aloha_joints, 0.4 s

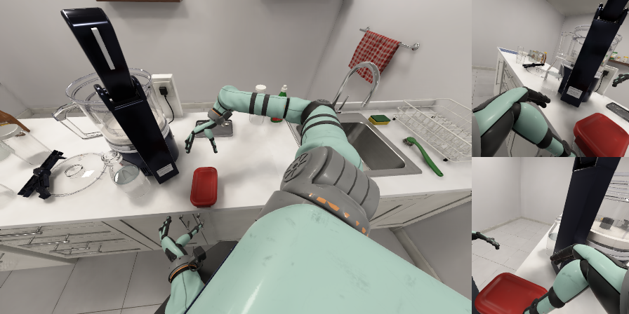R joints 25 77 -26 101 143 -74 4, 393 -288 185, -37 44 -82, 76 65 0, 81, tips 13 -10 103, 17 88 105, 3 89 106. L joints 2 11 -73 123 -27 -82 151, 270 -90 109, 44 -78 -44, -87 -50 0, 81, tips 12 10 103, 18 -89 104, 3 -89 105. Torso joints 373. Camera 53 -62 601, 41 -51 -75, -77 -64 2
[0.042, 0.188, -1.266, 2.145, -0.472, -1.431, 2.634, 1.00, 0.012, 0.010, 0.103, 0.018, -0.089, 0.104, 0.003, -0.089, 0.105, 0.433, 1.336, -0.457, 1.758, 2.488, -1.289, 0.071, 1.00, 0.013, -0.010, 0.103, 0.017, 0.088, 0.105, 0.003, 0.089, 0.106, 0.373]

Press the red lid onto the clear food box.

[0.040, 0.194, -1.253, 2.188, -0.449, -1.451, 2.606, 1.00, 0.012, 0.011, 0.103, 0.018, -0.089, 0.104, 0.003, -0.089, 0.105, 0.434, 1.337, -0.457, 1.759, 2.488, -1.288, 0.071, 1.00, 0.013, -0.011, 0.104, 0.017, 0.089, 0.105, 0.003, 0.089, 0.106, 0.372]
